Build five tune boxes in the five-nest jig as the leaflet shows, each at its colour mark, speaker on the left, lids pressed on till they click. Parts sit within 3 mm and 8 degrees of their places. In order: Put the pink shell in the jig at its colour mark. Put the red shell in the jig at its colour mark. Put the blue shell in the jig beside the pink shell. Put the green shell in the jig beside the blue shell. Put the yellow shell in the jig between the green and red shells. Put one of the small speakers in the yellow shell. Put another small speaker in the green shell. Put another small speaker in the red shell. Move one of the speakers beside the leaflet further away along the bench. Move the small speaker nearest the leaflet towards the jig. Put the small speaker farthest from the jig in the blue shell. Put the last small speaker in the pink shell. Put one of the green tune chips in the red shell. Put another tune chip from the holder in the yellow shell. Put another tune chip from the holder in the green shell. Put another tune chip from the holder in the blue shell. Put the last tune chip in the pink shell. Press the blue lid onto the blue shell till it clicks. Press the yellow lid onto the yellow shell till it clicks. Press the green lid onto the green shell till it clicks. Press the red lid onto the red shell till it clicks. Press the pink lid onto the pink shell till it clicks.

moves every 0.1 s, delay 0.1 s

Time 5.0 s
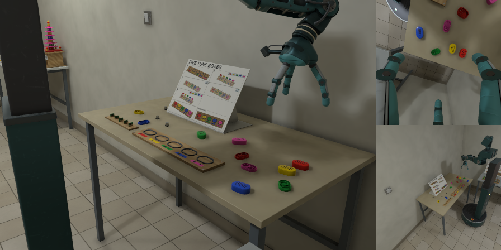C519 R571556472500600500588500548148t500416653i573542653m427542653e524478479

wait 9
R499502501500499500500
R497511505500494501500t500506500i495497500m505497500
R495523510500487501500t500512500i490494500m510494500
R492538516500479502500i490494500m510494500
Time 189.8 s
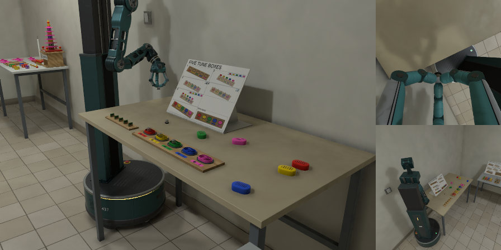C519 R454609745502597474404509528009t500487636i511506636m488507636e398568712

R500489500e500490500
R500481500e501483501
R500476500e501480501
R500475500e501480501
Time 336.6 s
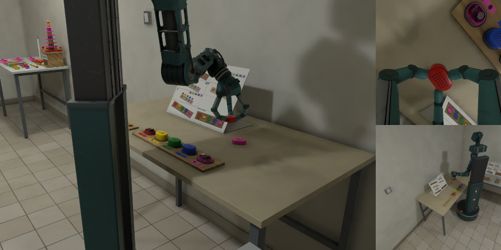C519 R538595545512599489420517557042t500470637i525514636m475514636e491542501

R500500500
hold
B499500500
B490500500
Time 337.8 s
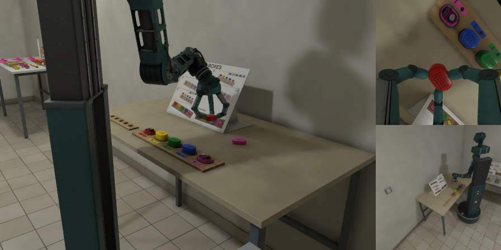C519 R522595546512599488420517557042t500470637i525514636m475514636e476542502

hold
hold
hold
hold
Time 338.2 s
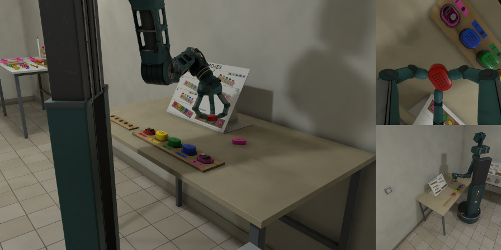C519 R521595547512599489420517557042t500470637i525514636m475514636e476542502

hold
R491503507501499501500t500504497i494496497
R477505514501498502500
R462508522501496504500
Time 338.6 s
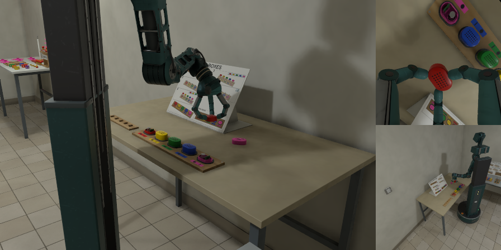C519 R520596549511599490419515557042t500470637i525515636m475514636e476542503

R453511528502495505500
R450512531502494504500
R449512531502494504500
R448511530502494504500
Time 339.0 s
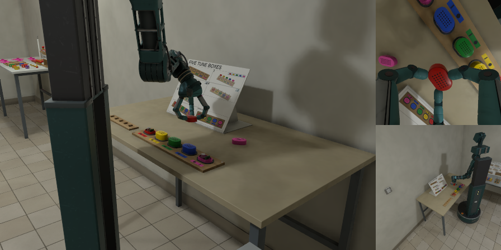C519 R500601560507599492414510550042t500470636i525515636m475514636e472541508

R447510529502494504500
R446509528503494504500
R447509527503494503500
R452510524503494503500
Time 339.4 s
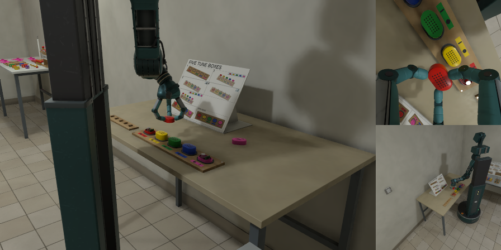C519 R477605573503600496410505543042t500470636i525515636m475514636e466538517

R458512520503495503500
R470515513502497503500
R483515506502498502500
R493509502
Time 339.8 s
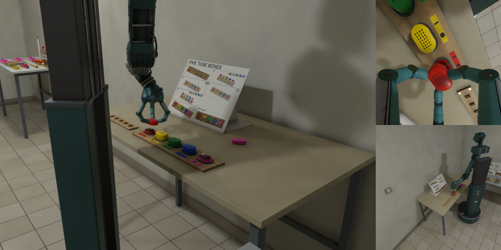C519 R461611580500600499407501537042t500470636i525515636m475514636e459533526

hold
hold
hold
hold
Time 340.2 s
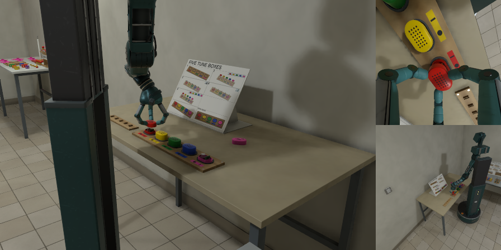C519 R460612580500600500407500537042t500470636i525515636m475514636e459533526

R499503500
R498505500501500500500
R497506501
R498507500501500499500
R499506500
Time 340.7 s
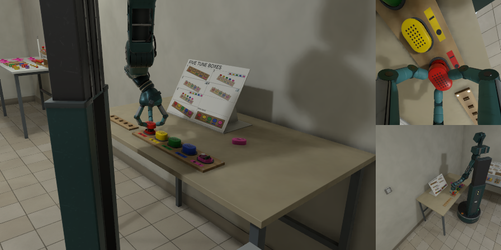C519 R460614580500600501407499537042t500470636i525515636m475514636e458532527

R500506500
R500506500
R500506500
R500505500
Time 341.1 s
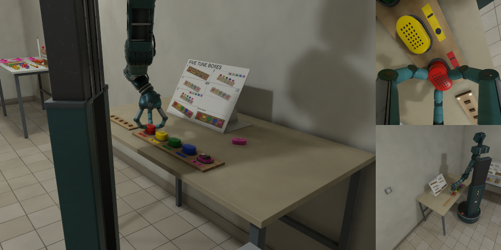C519 R459617581500600501407500537042t500470636i525515636m475514636e457531528

R500503500
hold
Ri494495498m506497498
hold
hold
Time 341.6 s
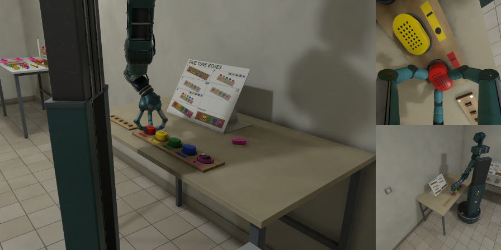C519 R459618581500600501407500537042t500470636i525515636m475514636e457531529

R500503500t500508496i489493494m511495494
R500505500t500512494i484489490m516491490
R500506499i484489490m517491490
R500507499t500512494i483489491m516491491
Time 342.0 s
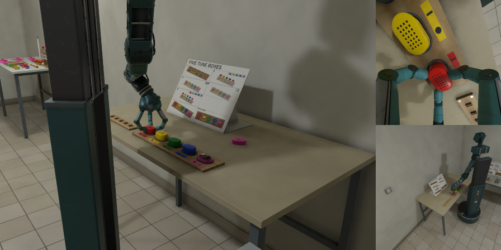C519 R459619581500600501407500537041t500470636i525515636m476514636e457530530

Ri484489491
Ri484489491m516492491
R500503499i484489491m516492491
R500500499
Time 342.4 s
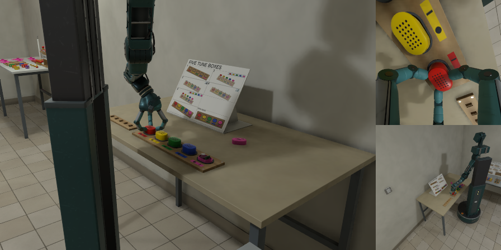C519 R459619581501600501407500537041t500470636i525515635m476514635e457530531

R500496499
R500492499i483489491m516492491
R500491499
R500492499
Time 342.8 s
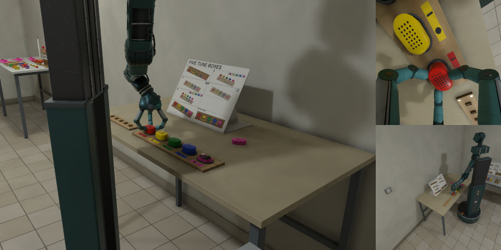C519 R459617581500600501407500537041t500470636i525515636m476514636e457531529

Ri483489491m516492491
R500498500i483489491m516492491
Ri483489490m516492490
Ri483489490m516492490
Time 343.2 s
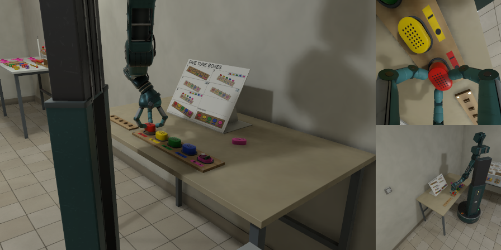C519 R459615580500600501407500537041t500470636i525515636m476514636e458532527

Ri483489490m516492490
R500500500i483489490m516492490
Ri483489490m517492490
Ri483489490m517492490
Ri483489490m517492490
R499503500500499500500i483489491m517492490
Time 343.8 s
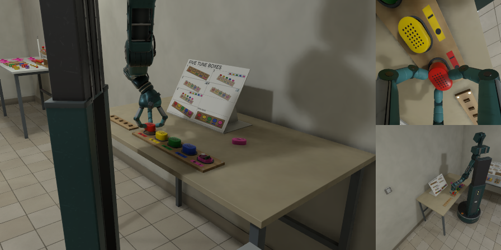C519 R459615581500600501407500537041t500470636i525515636m476514636e458532527

R499506500500498500500i483489491m517492490
R499507500500498500500i483489491m517492490
R500506500i483489491m517492490
R500504500i483489491m517492490
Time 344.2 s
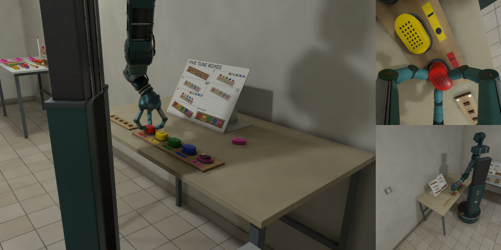C519 R459618581500600501406500535041t500470636i525515636m476514637e457531528

R500503500i483489491m517492490
R500502500i483489491m517492490
Ri483489490m517492490
Ri483489490m517492490
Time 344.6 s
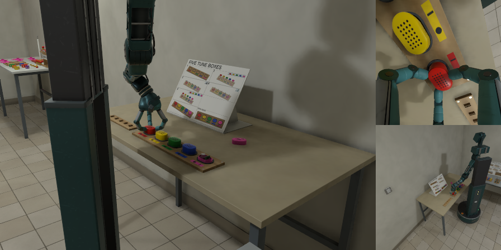C519 R459619581500600501406500535041t500470636i525515636m476514636e457531529

Ri483489490m517492490
Rt500509495i487491493m513494492
Rt500503499i495497498m505498498
R500500500t500499500i500500501m499500500
Rt500498500i501501500
Rt500498500i501501500m498501500
Rt500497500i502501500m498501500
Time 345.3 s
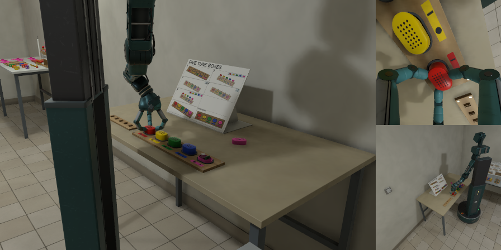C519 R459618581500600501406500535043t500469636i526515637m475514637e457531529

Rt500496504i505503506m494504505
Ri505503507m494504506
Ri503502504m495503504
R500499499m498501501
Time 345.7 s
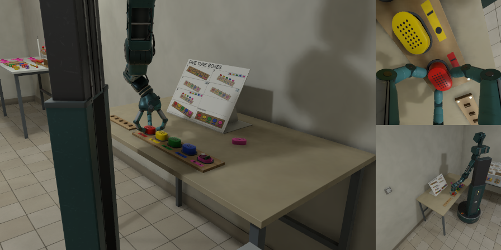C519 R459619581500600501406500535054t500465639i531518641m470517640e457531529

R500496499
R500493500
R500488501t500500501
R502485500t500499501
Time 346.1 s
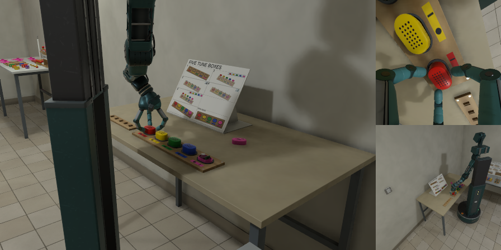C519 R459617581500600501406500535055t500465640i532518642m468518642e457531528

R509481499498498500500
R518479499497496500500
R535483497496493500500
R551489494496491501500
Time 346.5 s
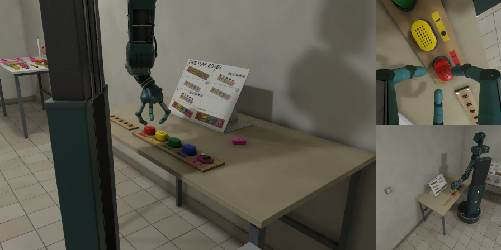C519 R463609580500600499405501532056t500464641i532518642m468518642e460534525

R560495491497489501500
R561499489499489501500
R560501487500489501500
R559501487500489501500
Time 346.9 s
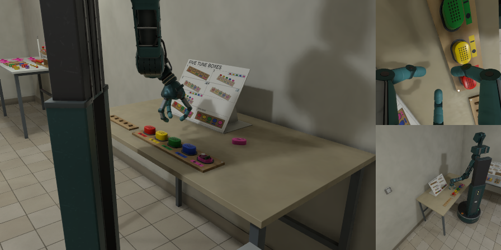C519 R486606577499600495402500517056t500464641i532518642m468518642e469537518

R559501486500488500500
R559500485500488500500
R559499484501488500500
R559498484502488500500
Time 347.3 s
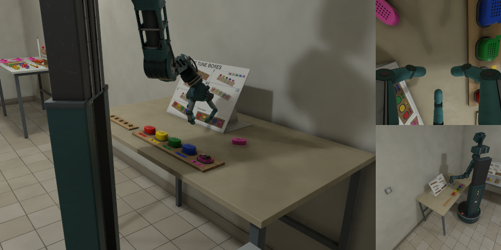C519 R511607571497600494400498501056t500464641i532518642m468518642e477539512

R558499482502488499500
R557501481502488499500
R551507482503489498500
R542514484503490498500
